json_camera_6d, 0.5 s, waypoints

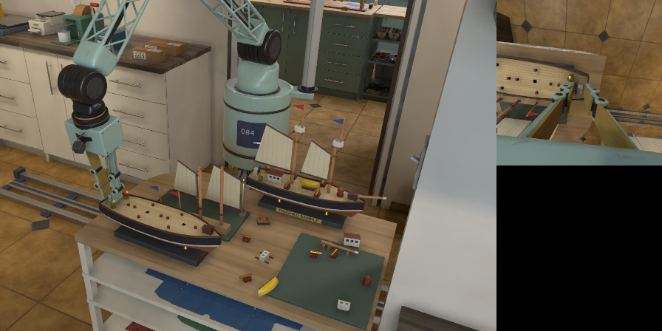R -395 75 1279, 2 80 60, -91 -24 35, 26. Base. Camera 1635, 4 -87 -49
{"arm": {"position": [-0.395, 0.075, 1.279], "rotation": [-0.425, 0.547, -0.722, -0.905, -0.241, 0.350], "gripper": 0.026}, "base": [0.000, 0.000, 0.000]}

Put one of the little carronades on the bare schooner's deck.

{"arm": {"position": [-0.386, 0.040, 1.255], "rotation": [-0.423, 0.543, -0.725, -0.906, -0.238, 0.350], "gripper": 0.026}, "base": [0.000, 0.001, 0.000]}
